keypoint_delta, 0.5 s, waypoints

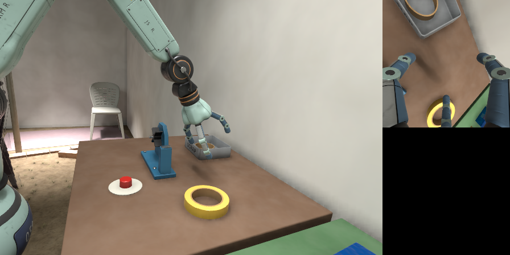R 73 219 676, 45 86 22, 75 -23 -62, 131, tips 0 -73 147, 63 37 147, -63 37 146. Base. Camera 327, 2 25 97, 100 -8 0

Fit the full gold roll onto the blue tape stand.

R500500501503499496496501502t500501500i500500500m500499500 B488481500
